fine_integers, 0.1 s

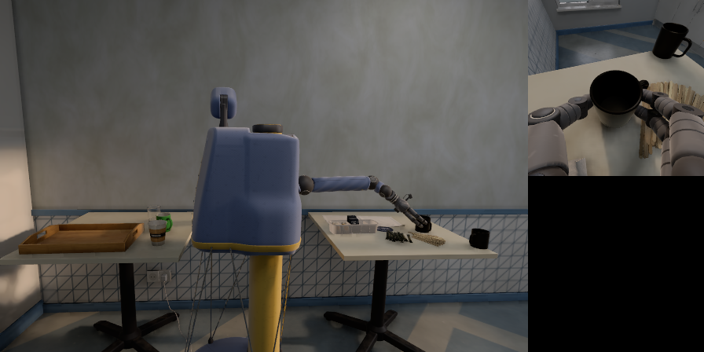R -1094 -369 63, -73 30 -62, 39 92 -1, 67, tips 0 -46 176, 15 45 178, -15 42 178. Camera -34 1252 566, -7 -99 -15, -100 7 2
-109362,-36921,6266,-4494,-21994,-2048,6735,0,-4620,17604,1517,4498,17797,-1517,4232,17751

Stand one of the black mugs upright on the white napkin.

-108996,-37468,7775,-4492,-21994,-2037,5235,0,-1254,16718,1517,1596,17199,-1517,1734,17251
